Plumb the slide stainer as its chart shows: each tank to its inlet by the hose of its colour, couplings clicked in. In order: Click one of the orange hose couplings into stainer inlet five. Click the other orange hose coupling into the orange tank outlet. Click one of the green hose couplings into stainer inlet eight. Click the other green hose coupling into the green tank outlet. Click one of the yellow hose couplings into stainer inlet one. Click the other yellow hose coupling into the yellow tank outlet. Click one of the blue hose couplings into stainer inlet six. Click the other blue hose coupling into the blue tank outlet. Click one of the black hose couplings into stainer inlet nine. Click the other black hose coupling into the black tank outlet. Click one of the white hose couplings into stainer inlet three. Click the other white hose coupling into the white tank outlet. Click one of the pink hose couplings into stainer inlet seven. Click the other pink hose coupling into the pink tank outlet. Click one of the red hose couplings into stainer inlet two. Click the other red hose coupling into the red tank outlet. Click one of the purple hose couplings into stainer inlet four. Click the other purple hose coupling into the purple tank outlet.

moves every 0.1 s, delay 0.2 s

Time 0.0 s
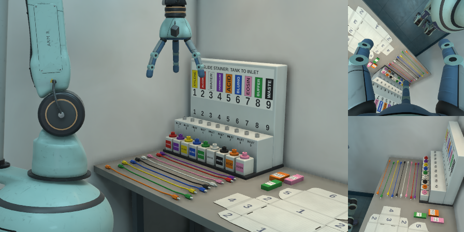C512 R501535557501600500414500551142t500418647i571541647m429541647e416466540

hold
B501502497
B504507490
B509514481
B513520472
B517526465
B520530459
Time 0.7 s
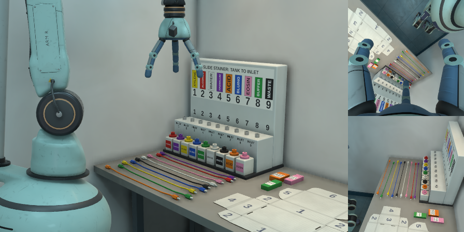C512 R499535559501600501417500556142t500418647i571541647m429541647e413466546

B522532456
B522533454
B521532455
B520530457
B518527462
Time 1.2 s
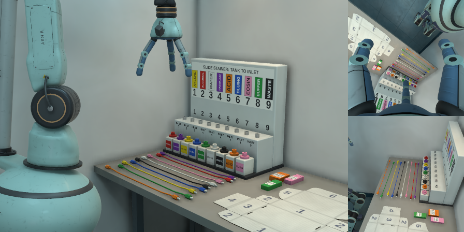C512 R493535567501600500427500569142t500418647i571541647m429541647e407466568

B515523469
B511517476
B507510485
hold
hold
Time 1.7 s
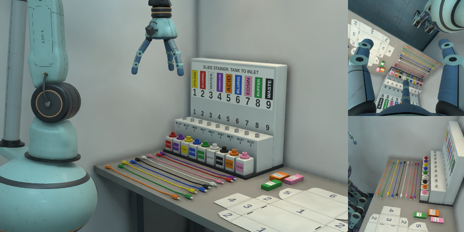C512 R491535572501600500435501576142t500418647i571541647m429541647e405466582

hold
hold
hold
hold
hold
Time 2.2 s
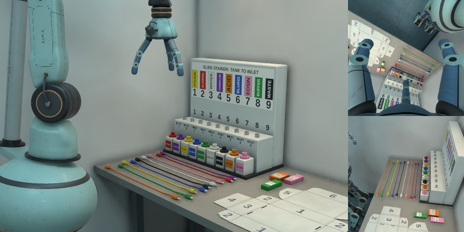C512 R491535571501600500435500576142t500418647i571541647m429541647e405466582

R500501500
R500505500e500505500
R500512500e500512501
R499519499e500520501
R499522499500500500500e500523501
R500525500e500523501
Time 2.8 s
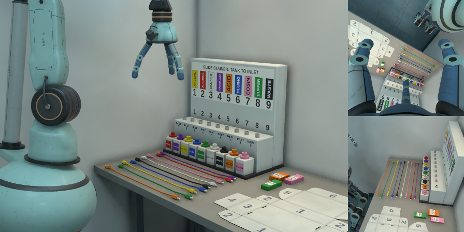C512 R491540571501600500435500576142t500418647i571541647m429541647e405471582

R500523500e500521501
R500520500e500520501
R500519501e500520501
R500520501e500520501
R500521500e500520501
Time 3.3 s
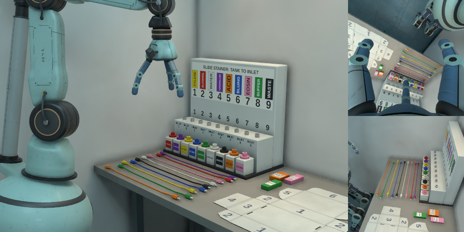C512 R491552571500600500435500576142t500418647i571541647m429541647e405482583

R501520500e501520502
R501520500e501520502
R500519500e500520503
R499515500e499520503
R500509500e499515503
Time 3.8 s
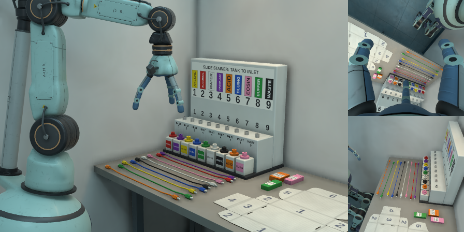C512 R491563571501600500435500576142t500418647i571541647m429541647e405493584

hold
hold
R500501500
hold
hold
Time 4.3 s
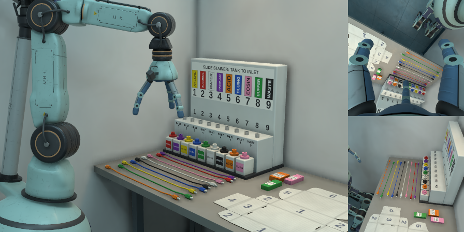C512 R491565571500600500435500576142t500418647i571541647m429541647e405497585

hold
hold
R500500500
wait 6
R501503502500503500500t500512500i490494500m510494500
R501506505500507499500
R501510509500513499500t500511500i491495500m509495500
R501513512501518500500t500507499i491495499m509495499
R503516515501521499500t500506500i491495500m509495500
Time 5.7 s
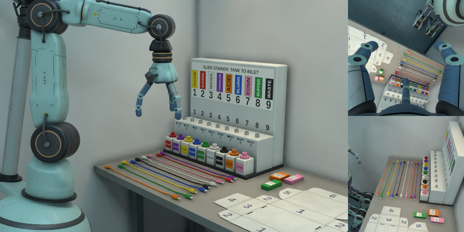C512 R491568574501600500447501585123t500431647i560535647m440535647e405497584

R504519516501524499500t500505500i491495500m509495500
R503520517501526499500t500506500i490494500m510494500
R503520518502526499500t500507500i490494500m510494500
R503519517502526499500t500508500i490494500m510494500
R503519517502526500500t500508500i490494499m510494499
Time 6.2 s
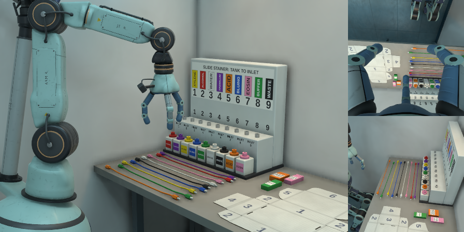C512 R493578582503600501485499599097t500439647i547527647m453527647e407497582

R503520518502527500500t500508500i490494495m510494495
R503520518502527500500t500508500i490494491m511494491
R503519517502526500500t500508500i489494487m511494487
R503519517502526500500t500511494i490495490m510495490
R503520517502527500500t500512491i491495494m509495494
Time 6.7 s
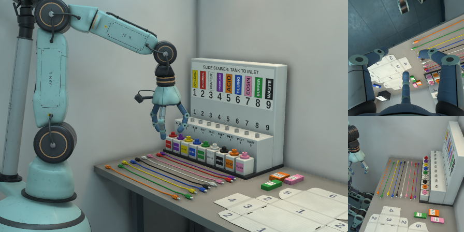C512 R495588592504600503534496594063t500452647i531518638m469518638e412497580

R503520517502527500500t500512488i497498498m503498498
R503519517502527500500t500513491i495497500m505497500
R503519517502527500500i497498500m503498500
R503520517503528500500t500507498
R503519518503528500500t500505499
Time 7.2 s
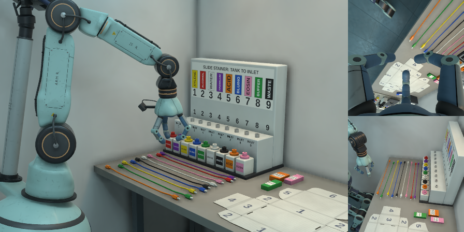C512 R497599601505600504576494565037t500471634i522513633m478513633e419497581

R503519518503528500500t500501500i490494494m510494494
R503520517503528500500t500494501i499500500m501500500
R503520517503528500500t500501500i501501501m499501501
R503519517503528501500
R503519517504528501500t500505499
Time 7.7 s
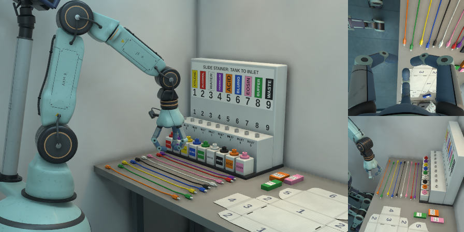C512 R499611612507600506599492512031t500472633i519511632m481511632e427499583

R503519517504527500500
R503517515503525500500m499500500
R503514512503521500500
R502510509502515500500
R501506506501509500500
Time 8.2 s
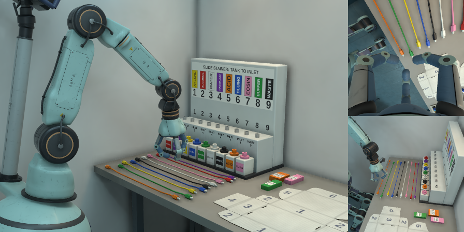C512 R501619619509599508595494470031t500476633i520512633m479512633e435501587

R500503503501504500500
hold
hold
R500500500
R500501499
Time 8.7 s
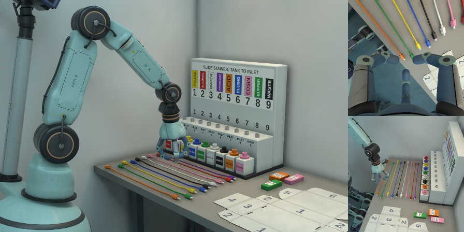C512 R501621621510599508592494462032t500476633i520512633m479512633e436502588

R499507496500501500500
R499516491
R498528485501502500500
R496537480501502501500
R496541480
R497541483499501500500
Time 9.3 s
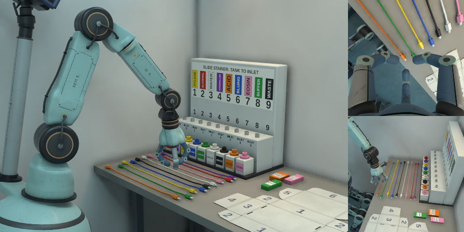C512 R500632615509599509591495460032t500476633i520512633m479512633e442504590

R498532490
R499521496499499499500
R499510499
R499503500
hold
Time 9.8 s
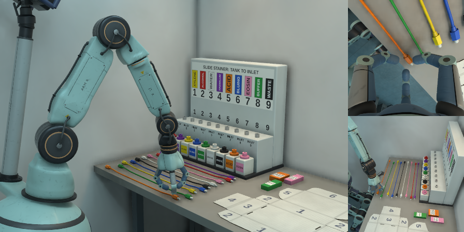C512 R499647610509599508591495460032t500476633i520512633m479512633e452510593

hold
R498504504
R495508507500499500500
R494511507500498500500
R496512505t500506500i495497500m505497500
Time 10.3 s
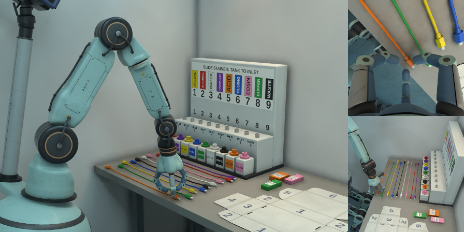C512 R498649611509599508592494460032t500476633i520512633m479512633e453510594

R499511503t500501499i499499499m501499499
R500508501t500503498i495497497m505497497
Rt500504500i496497500m505498500
Rt500507501i497498501m503498501
Rt500503501i497498501m503499501
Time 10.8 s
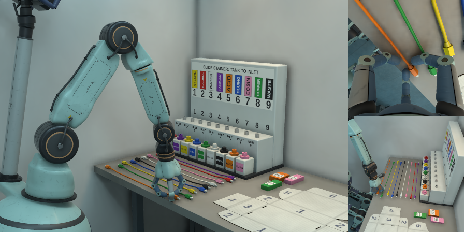C512 R497654613509599508592494462020t500481631i516509632m485509631e456513596

Rt500503501i496498500m503498501
Rt500503501i496498500m504498501
Ri499500500m499500501
Rt500504500i501501500
Rt500505500
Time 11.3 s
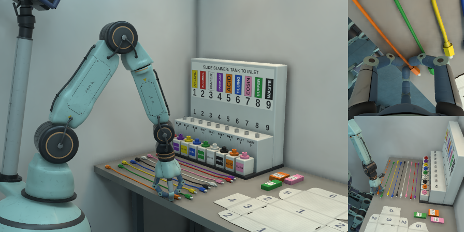C512 R497653613509599508592494461013t500487633i513507633m487507633e456513596

hold
Rt500504500
Rt500505500
hold
Rt500505500
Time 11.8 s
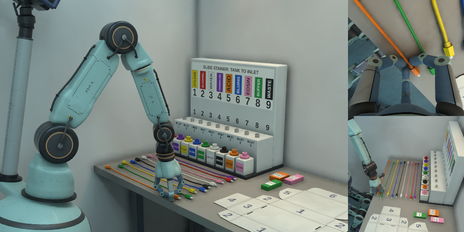C512 R497653613509599508592494461010t500493633i514509633m486507632e456513596

Rt500505500
Rt500501500i499499499m501500500
Rt500503497i494496496m505497497
Rt500506495i489493493m509495495
Rt500507494i488492491m511494493
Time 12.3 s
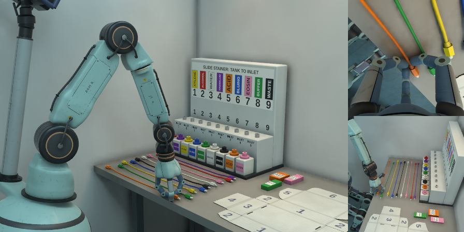C512 R497654613509599508592494462005t500497632i514509633m488506631e456513596

Rt500506496i491493494m507497496
Rt500503498i494495497m503499499
Rt500502499i496496498m502500500
hold
Rt500503498i495496497
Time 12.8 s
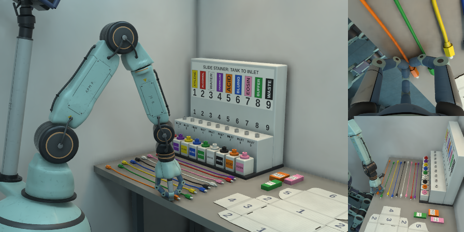C512 R497654613509599508592494461003t500498632i512508633m490505631e456513596

Rt500504497i493495496m504498498
R500496501501503498500t500507495i490493493m507497495
R500489501502506495500m508496495
R499480501504511492500m506497496
R499471502506516490500t500506496m506497496
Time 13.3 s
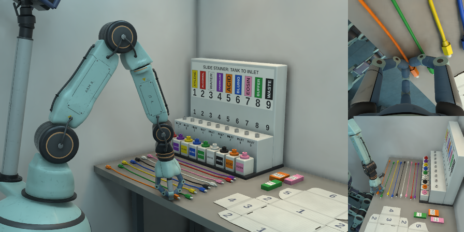C512 R497650613515598509589491455002t500498632i512508632m491505630e454511596

R500461505509522490500
R502454510513525491500
R504452516515525495500
R506451522516524498500
R508449527518523497500
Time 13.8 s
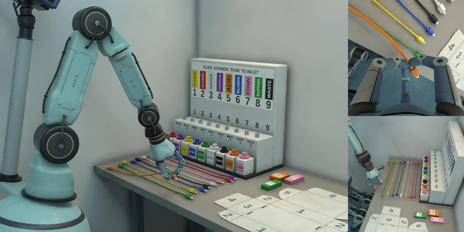C512 R498630618534592518564491424002t500498632i512508633m491505631e433500587

R509448530520521495500
R510450536524519492500
R511455539525517490500t500508494i489492492m508496494
R509470531518511493500t500509493i487491490m510495493
R506485523511505497500t500510492i485490488m512494491
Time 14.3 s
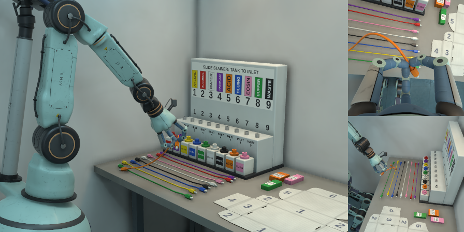C512 R504603635553577536532521408002t500498632i512508632m491505630e417497578

R505492520509503498500t500512491i484489487m513493490
R504493518508502499500t500508494i488491491m509495494
R505493517508502499500t500506496i491493494m506497496
R505494518508502499500
R510495531512503499500
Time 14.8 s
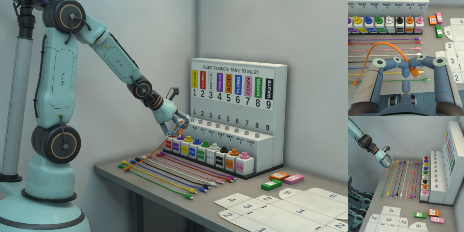C512 R508596647560567544526536410001t500498632i512509633m491505631e419497579

R515498545517505499500
R518500554519505498500t500507495i490492493m507496495
R519500555519504498500t500509493i488491491m509495493
R519500555519502498500t500510492i486490489m511494491
R519501555519501497500t500511491i484489487m513493490
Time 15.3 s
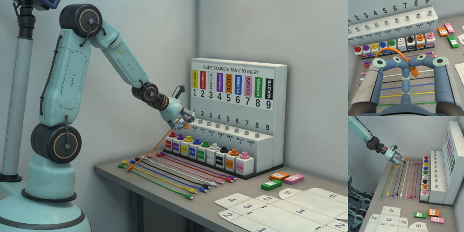C512 R517595673565550558520561424001t500498632i512509633m491505631e432501591

R521501557519501497500t500513490i483488485m515492488
R523501557518500496500t500514488i481487483m516491486
R524502553516500495500
R526504546513500494500
R527504537511501494500
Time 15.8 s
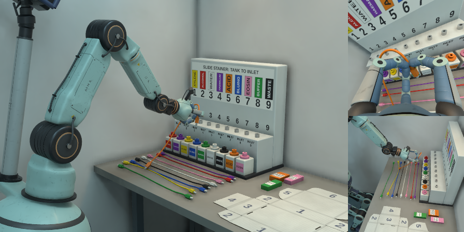C512 R529595702568525569525581446001t500499632i511509632m491505631e448515611

R528504531509501494500
R527504526507501495500
R524504522505501496500
R521503518503501497500
R519503516502500498500
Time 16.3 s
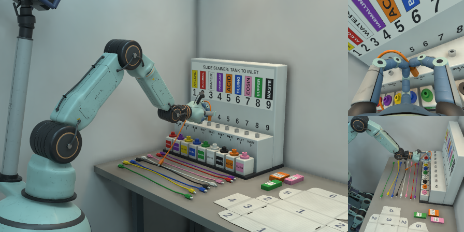C512 R543596718570510570531585457001t500499632i511509632m491505631e458530624

R517502516t500513489i482487484m515491487
R516501515t500512491i484488487m513492489
R513501513t500508494i488491491m509495493
R509501509499500500500t500506496i491492494m507496496
R504501504m507496495
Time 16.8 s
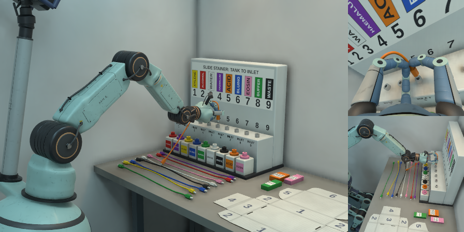C512 R551597726570509571532585458001t500499632i511509633m491505631e463539628

R501501501i490492493
Rt500507495
hold
Rt500508494i489492492m508496494
R497502498499500501500t500509493i487491490m510495492
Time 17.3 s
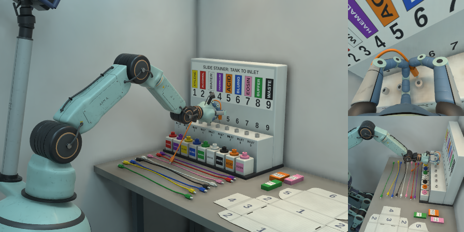C512 R552597726570509571532584457001t500498633i512509633m491505631e463540629

R493505495498500503500
R493507497498500502500
R498506501
R501505503
R501504502
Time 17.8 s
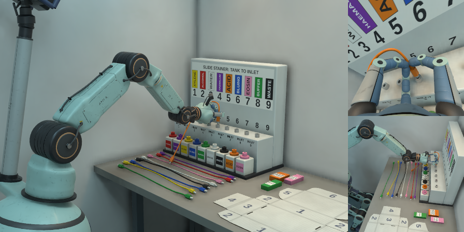C512 R550600726570512570530584455001t500499633i512509633m491505631e462539629

R500506500
R499508499
R500508499t500511491i485489488m512493490
R500507500499500501500t500513489i482488485m515492488
R500505500t500515487i480487482m517491485
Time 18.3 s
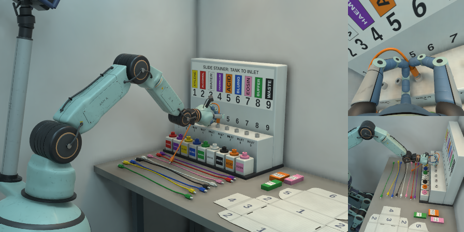C512 R550601726570512570530584455001t500498633i512508633m491504631e463541629

Rt500517485i478486479m519490482
Rt500519483i476484476m521489479
R500505499497500504500i475484475m522489478
R499506497493500508500
R498508497490501510500
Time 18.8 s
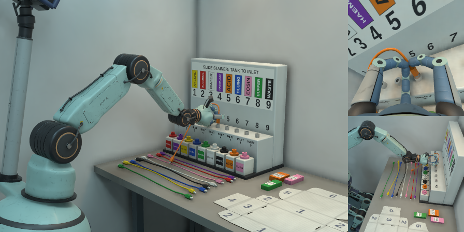C512 R550602726570517570527584453000t500498632i511508633m492504631e462540629

R498512498489500511500
R499517499490500510500
R499522498492500508500m521489478
R498522499495500506500
R499520500
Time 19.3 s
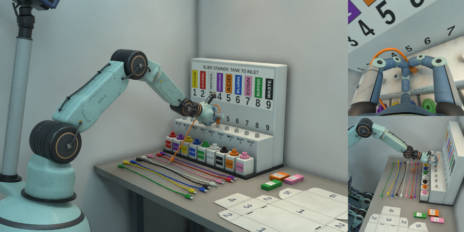C512 R550604725566535566516579441000t500497632i511507633m492503631e461537627

Rt500520484i477487477m520491480
Rt500518487i479488481m518493484
Rt500515490i482490485m515494487
R500513501t500513492i485492488m512496490
R500504501t500511494i488494491m509498493
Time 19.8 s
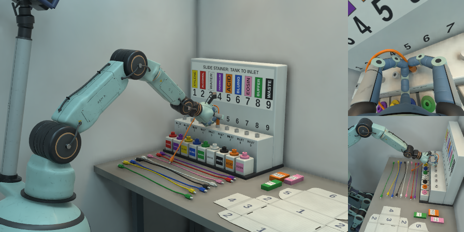C512 R549604724566537566515579440001t500496632i511506633m492502631e461537627

R500499501t500508496i492496494m505500496
R500497501t500506498i494497496m503501498
R500497501
hold
R500498500
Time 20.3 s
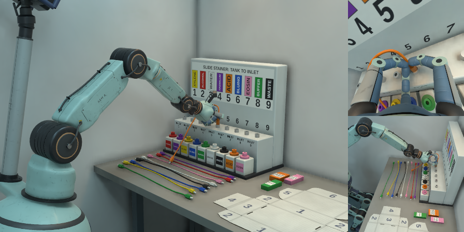C512 R549603725565539565514578439002t500498633i512508634m491505632e460535627

hold
hold
R500502500
R500506500
R500506499t500502498i495496496m502499499
R500504500t500494499i498499498m499501500
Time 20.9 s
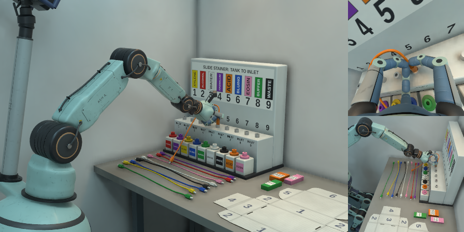C512 R549604725565538565514579440002t500498633i513506634m491505632e461536627

R501501500t500488500i500502499m496503501
R500498500t500487500i501503499
R500497500t500488500i501504499m496504501
R500497500t500495500i501503499m497503501
R498497497t500499500i501502499m499501500
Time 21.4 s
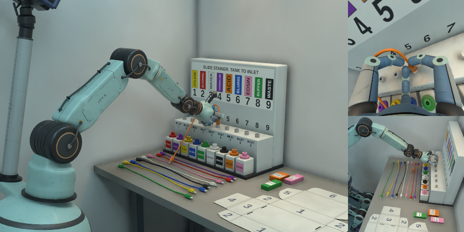C512 R549603725565539565514578439014t500484633i514507633m487507632e460535627

R495497494t500504500i498500499m502499500
R492497491t500506500i495497499m504497500
R489498489500500499500i496497500
R490499490502500497500t500501500i500499500m501499500
R492499491504500495500t500506496i493495495m508496495
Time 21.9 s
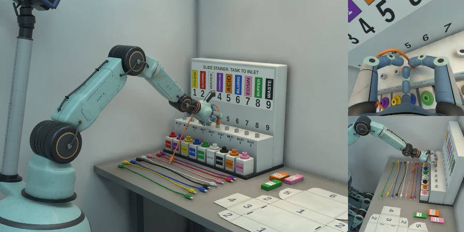C512 R545602721566537565515579440009t500488633i511507633m489506633e459531624

R492498491506500494500t500501499i498498499m502499499
R491498492507500494500t500506496i492495494m508495494
R488498489506500495500t500498502i502501502m498501502
R484498484505500496500
R482498481
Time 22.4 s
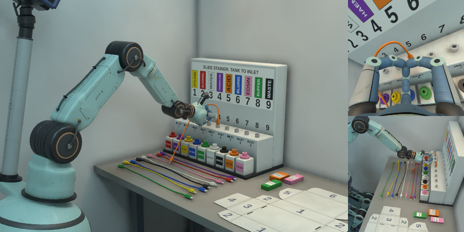C512 R541601716569525568522582448001t500491630i507504630m493503630e457528623

R481499481
R484499484
R489500489499500500500i500500501
R494501494
hold
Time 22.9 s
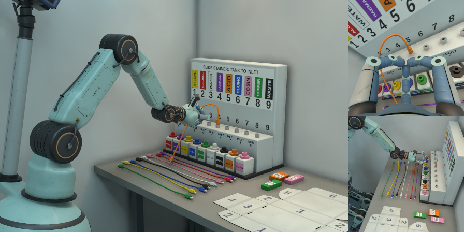C512 R532600707569522569524583449005t500489632i510505632m491505632e453522618

hold
R496500496
R490500491
R482501485
R473503481500499501500t500494500i505503500m494503501
